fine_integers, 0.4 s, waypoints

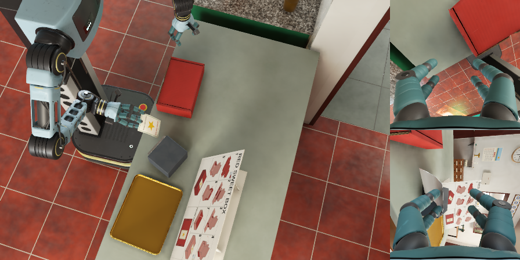R 304 -211 151, 98 -3 -21, 21 0 98, 52, tips 18 -34 131, 19 34 131, -19 34 131, -19 -35 131. L 385 186 174, 0 0 -100, -59 -80 0, 63, tips 19 40 131, 19 -39 131, -19 -40 131, -19 40 131. Base. Camera 657 -760 1685, -8 34 -94, 97 23 0
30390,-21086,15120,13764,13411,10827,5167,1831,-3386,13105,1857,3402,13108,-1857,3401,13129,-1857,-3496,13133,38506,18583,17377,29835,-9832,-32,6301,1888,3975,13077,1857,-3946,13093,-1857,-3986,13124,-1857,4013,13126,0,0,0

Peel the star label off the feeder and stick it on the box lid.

30454,-20838,15619,13772,13405,10838,1721,1832,-1546,13104,1857,1542,13108,-1857,1551,13129,-1857,-1583,13133,38524,18564,17367,29837,-9832,-35,6345,1887,3996,13077,1857,-3982,13093,-1857,-4034,13123,-1857,4109,13114,6,14,-2
